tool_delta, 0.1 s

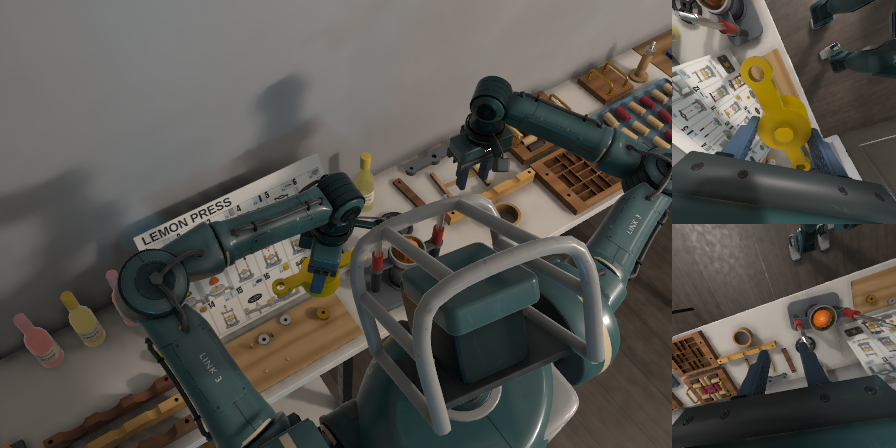R 256 989 818, 0 100 0, -89 0 -45, 40. L -38 974 603, -17 99 2, -13 0 -99, 66. Base. Camera 1321, -1 81 58, 100 1 0

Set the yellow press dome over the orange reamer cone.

R500500500 L500500500500500500490 B502493500
